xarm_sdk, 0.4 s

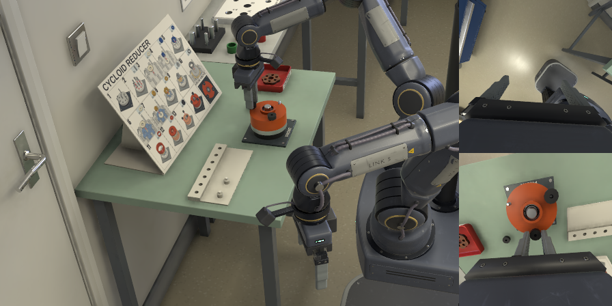R 518 -192 101, 0 0 -100, 9 100 0, 24. L 202 461 200, 0 0 -100, 47 -88 0, 110. Base. Camera -10 1367 1186, 29 -74 -61, -95 -30 -9
right.set_servo_cartesian([517.7, -191.8, 101.2, 179.8, 0.1, 174.8])
right.set_gripper_position(183)
left.set_servo_cartesian([202.5, 460.8, 200.0, 179.8, 0.0, 28.3])
left.set_gripper_position(850)
base.move(0.0, 0.0, 0.0)

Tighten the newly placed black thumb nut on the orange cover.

right.set_servo_cartesian([517.7, -192.4, 100.5, 179.8, 0.0, 141.1])
right.set_gripper_position(95)
left.set_servo_cartesian([202.5, 460.6, 200.1, 179.8, 0.0, 28.3])
base.move(0.1, -0.1, 0.0)
